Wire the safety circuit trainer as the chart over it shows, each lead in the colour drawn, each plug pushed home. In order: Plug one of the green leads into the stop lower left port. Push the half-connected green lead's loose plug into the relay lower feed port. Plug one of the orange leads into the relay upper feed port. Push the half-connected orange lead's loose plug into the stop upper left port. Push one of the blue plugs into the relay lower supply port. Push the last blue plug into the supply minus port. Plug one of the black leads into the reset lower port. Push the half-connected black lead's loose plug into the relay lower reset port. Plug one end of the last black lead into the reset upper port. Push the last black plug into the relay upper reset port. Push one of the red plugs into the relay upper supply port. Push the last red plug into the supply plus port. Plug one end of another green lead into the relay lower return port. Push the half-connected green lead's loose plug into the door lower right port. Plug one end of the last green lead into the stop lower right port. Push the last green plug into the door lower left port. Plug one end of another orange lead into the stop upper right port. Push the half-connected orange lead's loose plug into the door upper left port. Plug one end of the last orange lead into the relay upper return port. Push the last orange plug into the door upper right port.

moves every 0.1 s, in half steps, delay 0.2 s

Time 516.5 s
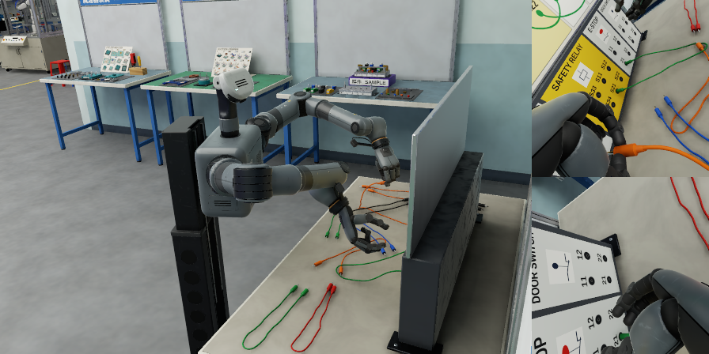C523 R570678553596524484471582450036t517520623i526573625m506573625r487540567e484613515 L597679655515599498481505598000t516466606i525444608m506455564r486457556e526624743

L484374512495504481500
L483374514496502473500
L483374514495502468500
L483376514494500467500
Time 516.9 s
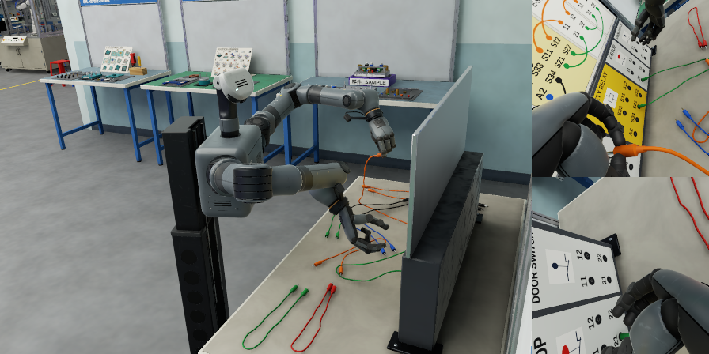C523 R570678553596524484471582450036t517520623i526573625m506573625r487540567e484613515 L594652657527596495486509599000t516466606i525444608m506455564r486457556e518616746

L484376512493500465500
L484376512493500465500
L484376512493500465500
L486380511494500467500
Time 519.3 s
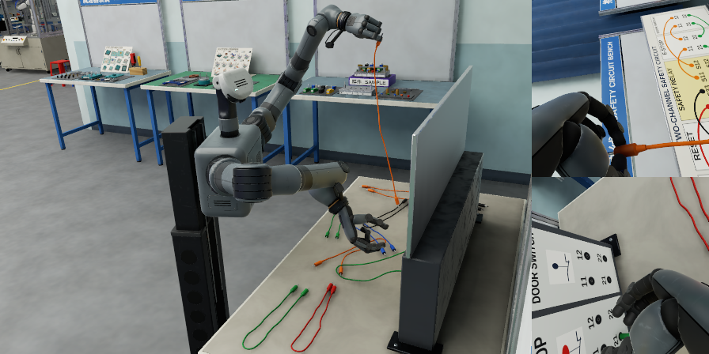C523 R569678553596524484471582450036t517520623i526573625m506573625r487540567e484613515 L592553662589543483504529596000t517466607i525444608m506455564r486457556e516603742

L574518477
L556532481500500503500
L540552486502500509500
L517574489504500515500
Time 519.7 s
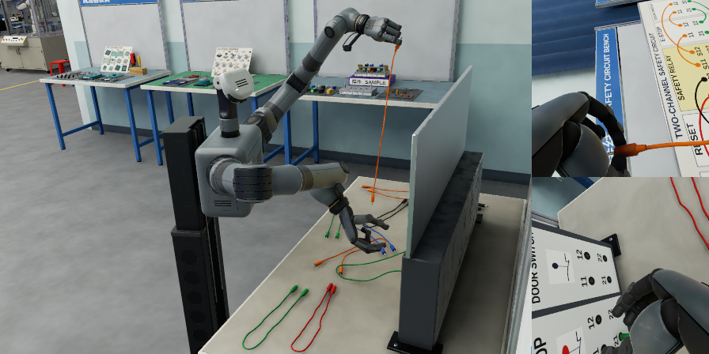C523 R570678553596524484471582450036t517520623i526573625m506573625r487540567e484613515 L608557657589543483504529596000t517466607i525444608m506455564r486457556e524603736

L494588487502500519500
L476594470503498523500e487512518
L463592453504500525500e492504509
L454590439504500525500
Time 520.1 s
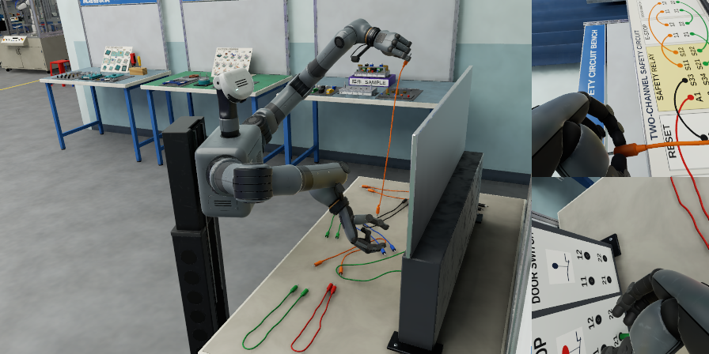C523 R570678553596524484471582450036t517520623i526573625m506573625r487540567e484613515 L612572654584552484501528596000t517466607i525444608m506455564r486457556e526606736

L455590436506500526500t503492498i499509494
L455592436506500526500
L456592441504500525500
L462600449501502527500e512510496
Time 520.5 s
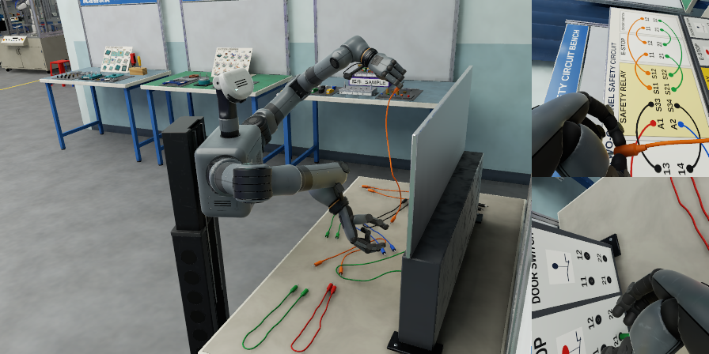C523 R570678553596524484471582450036t517520623i526573625m506573625r487540567e484613515 L604590644575565486497525597000t517466607i525444608m506455564r486457556e525607738

L472610461496504531500e508516501
L480624472493506533500e508528507
R499500506 L489634483491506533500e507538509
R498502527503496500500 L492638486487506536500e507542509
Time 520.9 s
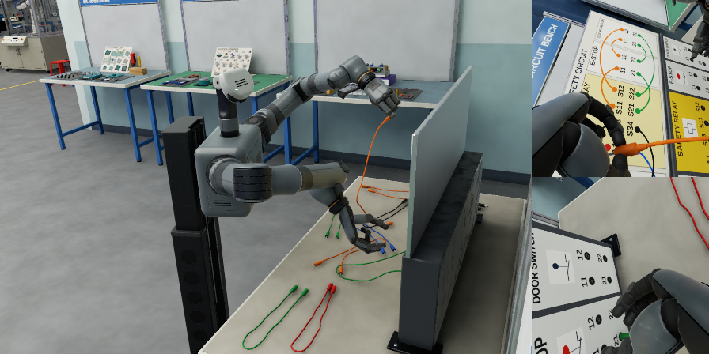C523 R570678553596524484471582450036t517520623i526573625m506573625r487540567e484613515 L594615631558580486492522597000t518467608i525444608m506455564r486457556e528610737

R497506554506492498500 L492640486487508536500e511542504
R493510585508486497500 L493638485487508536500e516546500
R491514607508484497500 L493636485489506534500e521550494
R489516618509482498500 L492638486489506534500e524560489
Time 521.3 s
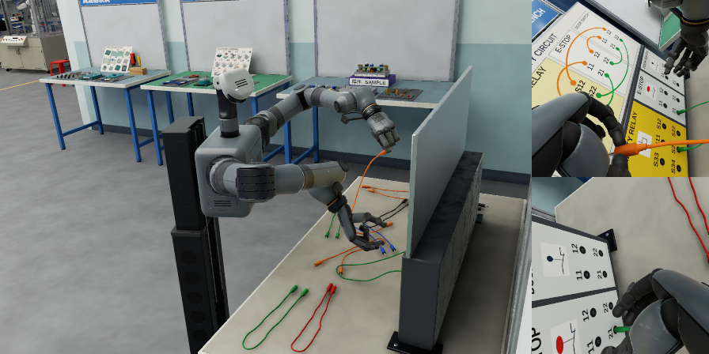C523 R569678557596524486472583451036t517520623i526573625m506573625r487540567e487613516 L592641628538590478491527596000t518467608i525444608m506455564r486457556e530618738

R492514621509482498500 L492640486489506534500e523566487
R491514620509482498500 L493632488488506533500e522570483
R489514618509482495500 L493618488490506529500e519568479
R488514617509482495500 L495578491495504519500e512552486
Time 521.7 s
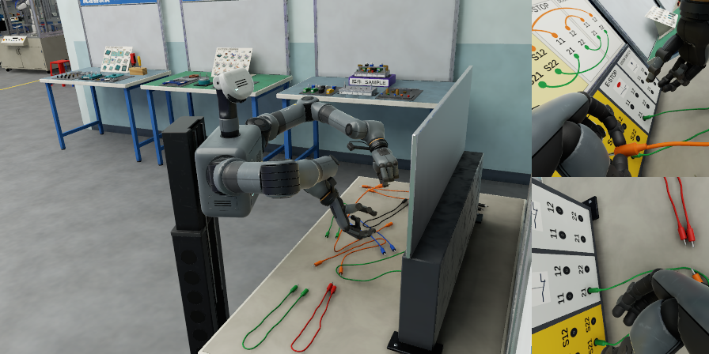C523 R568681580597522499480586453036t517520623i526573625m506573625r487540567e503615524 L589671624512594469488532594000t518467608i525444608m506455564r486457556e535631736

R491514614509482498500e564518571 L496540495497502510500e505528491
R506518600509484498500e553520570
R522522579506488498500 L497502500
R533524548
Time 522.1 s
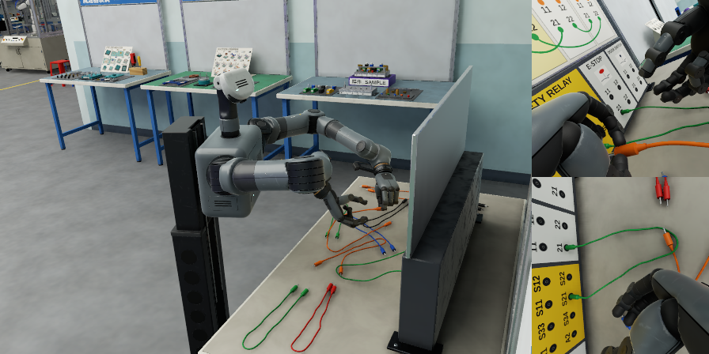C523 R566684609597519515489589457036t517520623i526573625m506573625r487540567e518619539 L588692621493593463485535592000t518467608i525444608m506455564r486457556e538642732

R536520520
R524512504
hold
hold
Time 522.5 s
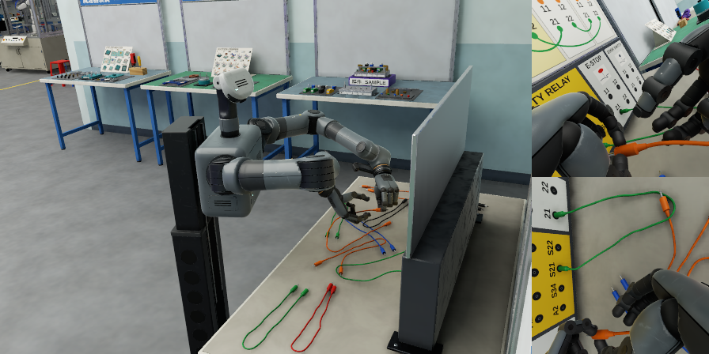C523 R573689621596518520492591458036t517520623i526573625m506573625r487540567e525623548 L587693622493593463485536592000t518467608i525444608m506455564r486457556e537642732

hold
R514506502500500497500t500502500i500497500m500497500
R531514504499502493500t500504500i500495500m500495500
R538516506498504491500t500504500i500495500m500495500
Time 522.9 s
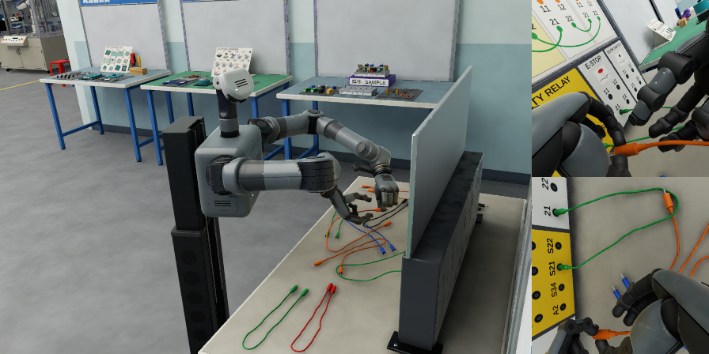C523 R573689621596518520492591458036t517520623i526573625m506573625r487540567e525624548 L587693621493593463485535592000t518467608i525444608m506455564r486457556e538642732

R533514507499504493500t500504500i500495500m500496500
R520508502t500504500
Rt500501500i500499500
Rt500506499i500496499m500496499r500501498
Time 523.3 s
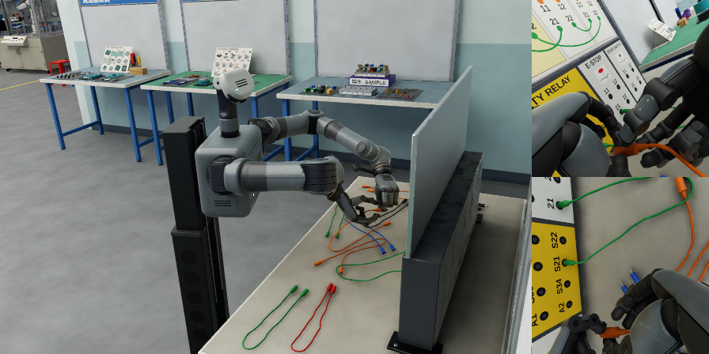C523 R580692622597513518495591458028t517524623i525568625m506568625r487540566e527627551 L587693621493593463485535592000t518467608i525444608m506455564r486457556e538642732

Rt499500500i500499500m500499500r500501500
Rt500505499i500497499m500497499r500500499 L500500500
Rt500500501i500499501m500498501r500500501
Rt500503500i500496500m500496500
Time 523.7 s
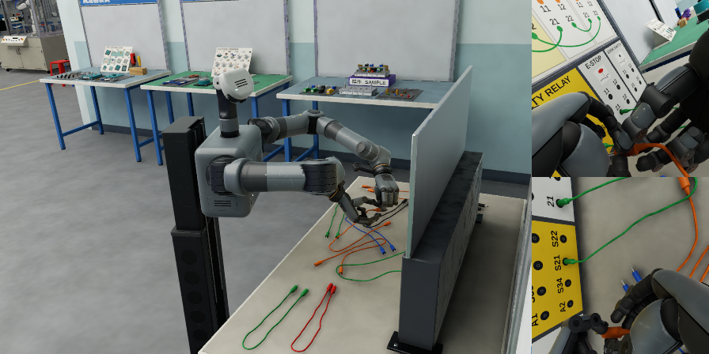C523 R581693622598513518496591458019t517529623i525564624m506565624r487541565e527627552 L587693621493593463485535592000t518467608i525444608m506455564r486457556e538642732

R500500500t500502501m500496501r500500501
Rt500504500i499495500m500495500
Rt500504500i500496500m500495500
Rt500505500i500495500m500494500
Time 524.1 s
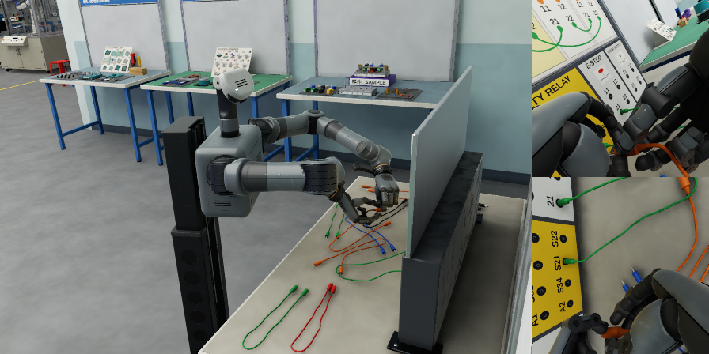C523 R581693622598513518496591458015t517530623i525562625m506562625r487541566e527627552 L587693621493593463485535592000t518467608i525444608m506455564r486457556e538642732

Rt500499500i500499500m500495500
Rt500499500m500494500
Rm500494500
Rt500504499i500497499m500498499
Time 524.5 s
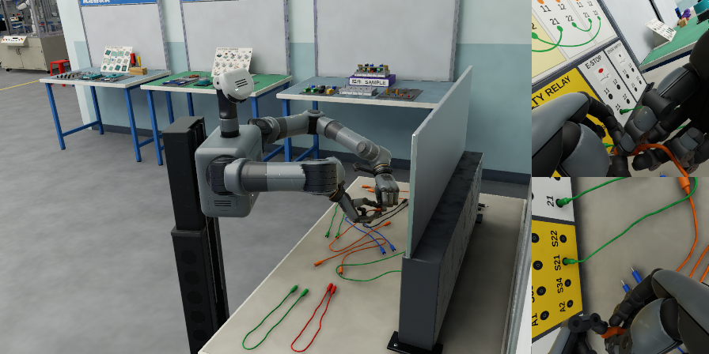C523 R581693622598513518496591458007t517533624i525559625m506555625r487541566e527627552 L587693621493593463485535592000t518467608i525445608m506455564r486457556e538642732

Rt501515495i499492497m500494496r500500499
Rt502523492i499488496m500491494r500500497
Rt503524491i499487495m500490494
Rt503522492r500500497
